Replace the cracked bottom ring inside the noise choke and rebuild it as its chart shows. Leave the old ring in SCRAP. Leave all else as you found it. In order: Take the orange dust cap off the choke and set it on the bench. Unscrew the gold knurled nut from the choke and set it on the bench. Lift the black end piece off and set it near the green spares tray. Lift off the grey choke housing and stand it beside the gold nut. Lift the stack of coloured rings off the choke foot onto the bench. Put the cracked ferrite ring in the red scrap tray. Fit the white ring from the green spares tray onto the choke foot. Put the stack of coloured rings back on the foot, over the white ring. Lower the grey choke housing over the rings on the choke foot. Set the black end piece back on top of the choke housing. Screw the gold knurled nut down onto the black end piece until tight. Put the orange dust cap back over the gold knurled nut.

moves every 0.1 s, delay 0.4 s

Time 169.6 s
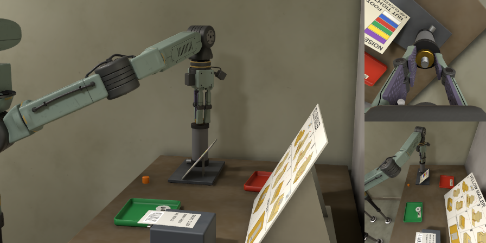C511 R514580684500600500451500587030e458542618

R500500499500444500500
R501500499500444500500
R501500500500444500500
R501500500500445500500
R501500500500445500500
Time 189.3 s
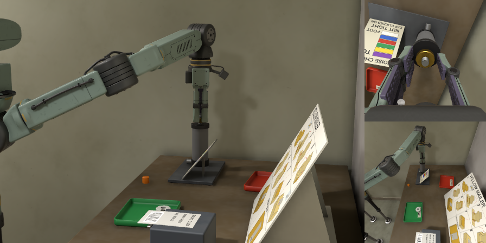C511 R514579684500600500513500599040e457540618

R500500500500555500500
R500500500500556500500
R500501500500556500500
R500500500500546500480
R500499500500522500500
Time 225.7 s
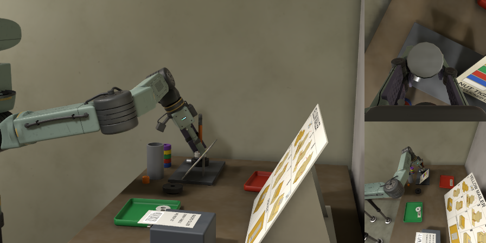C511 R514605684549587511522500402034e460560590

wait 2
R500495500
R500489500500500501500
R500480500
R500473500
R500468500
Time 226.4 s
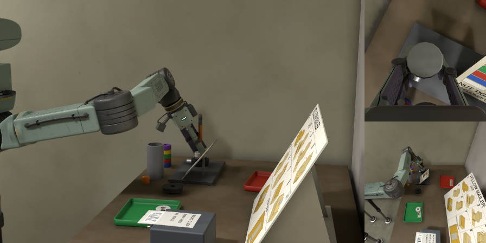C511 R514605683549587511522500402033e459560590

R500465500
R500464500e497487504
R500464500
R500466500
R500466500
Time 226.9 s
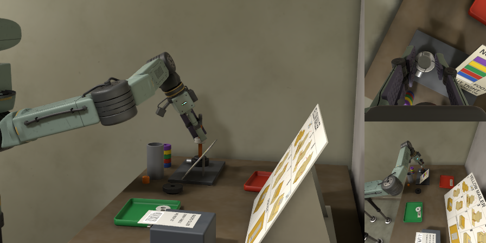C511 R514592683548587511522500402033e458554591

R500472500
R500480500
R501490500
hold
hold
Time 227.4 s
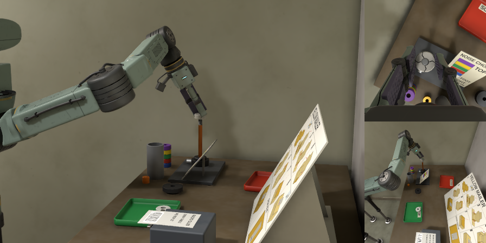C511 R514573683548587511522500402033e456546594

R500500500
R501500499
R507500494500501500500
R515500487500503500500
R525502477500505500500
R532505470500506499500
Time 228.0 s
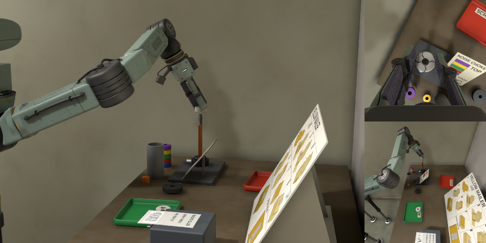C511 R514569683548587511522500402033e456543596

R537511467500506499500
R538517466500506500500
R536523468500506500500e504519491
R534528469500506499500e504520491
R533531471500506499500
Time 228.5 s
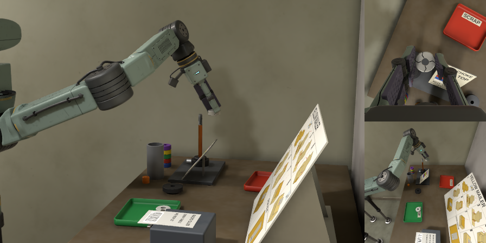C511 R526571673549587507514500401033e455544593

R533531471500506499500
R531531472500505499500
R532532470500505500500
R531530472500505500500
R529528475500505499500
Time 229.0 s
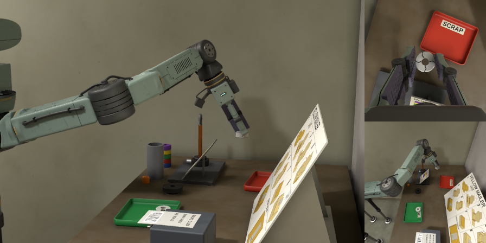C511 R545585656549587502503500400033e457553589

R522522481500504499500
R515514487500503499500
R507507494
hold
R500499500
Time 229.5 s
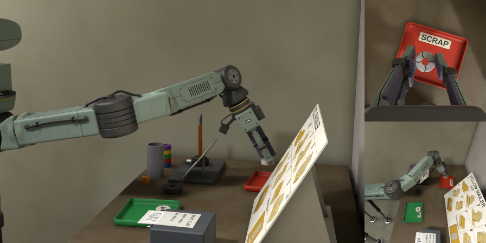C511 R562601641549587497494500400033e460562589

hold
R500500500
R500507501
R500514501500500501500
R500518501
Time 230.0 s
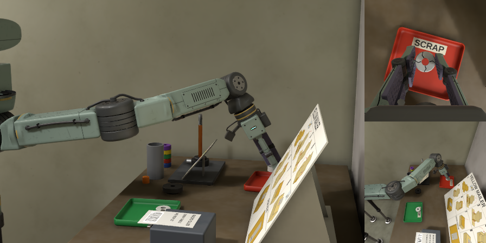C511 R564604638550586496492500400033e460564590

R500517500
R499514500
R500509500
R500505500
R500502500500500500517
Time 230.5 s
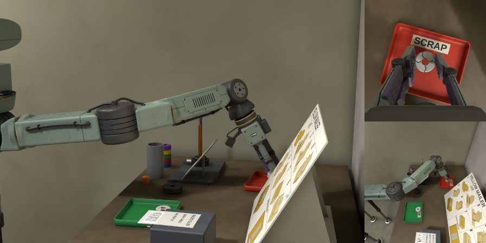C511 R565610639549587496492500400033e460566590

hold
R500500500
hold
hold
hold
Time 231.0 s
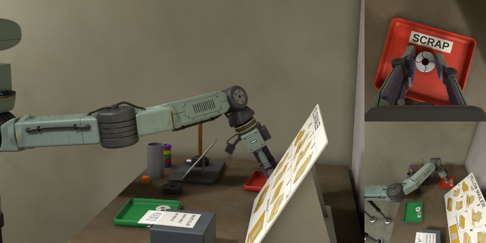C511 R564614638549587496492500400035e461569589

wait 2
R500492500
R499482499
R491473494
R482472487500501500497
R471481479e486493466
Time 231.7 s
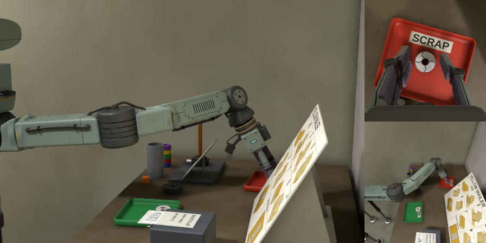C511 R564614638549587496492500400050e461569589

R462491473
R459498469
R458499470500501501500
R458499471
R459498471500501501500
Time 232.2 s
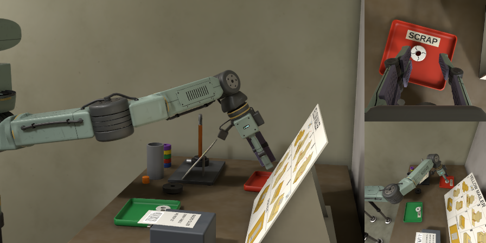C511 R557602633550587496491500400047e457563581

R458498469
R457498470
R457498469500501501500e463504467
R458499469
R458499470
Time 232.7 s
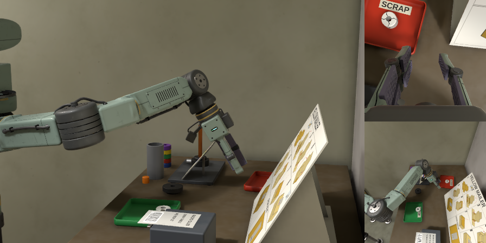C511 R535601617550586495490500400047e441562557

R457498470500501501500
R457498470
R458499470500501501500
R461499472
R464498474501501501500e457508486
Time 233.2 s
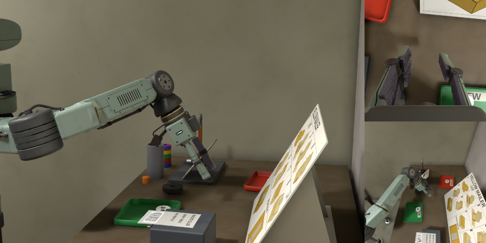C511 R512599601550586494489500401047e420563540

R471499479e467510491
R479500485500501501500
R490500493
hold
hold
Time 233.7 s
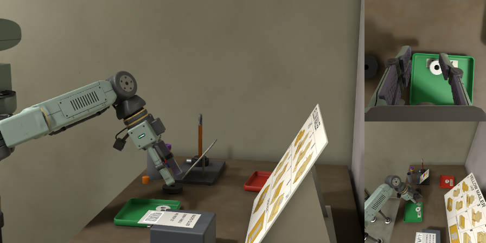C511 R490598586550586494488500401047e396565529

hold
R502506498
R505512497
R507518496
R506521496
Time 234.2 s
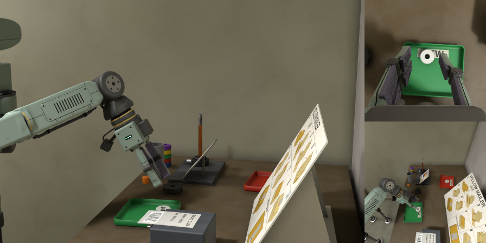C511 R484598582549587494487500401047e389567527

R504522498
R502521499
R500518500
R500514500
R500508500
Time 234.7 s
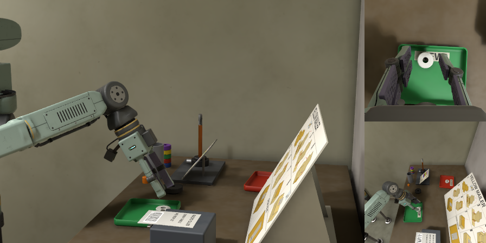C511 R487605581549587494487500401047e390571527

R499503500
hold
R500500500500500500482
hold
hold
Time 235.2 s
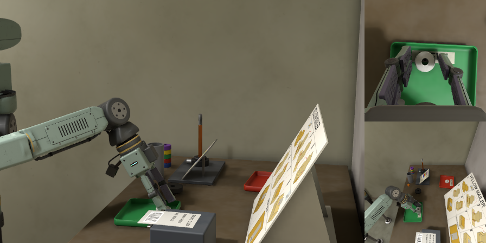C511 R487614580549587494487500401047e389575527

hold
hold
hold
R500500500500500500492
hold
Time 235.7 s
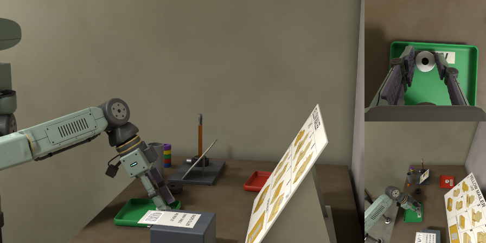C511 R487614581549587494487500401036e389575527

hold
hold
hold
hold
R500491500
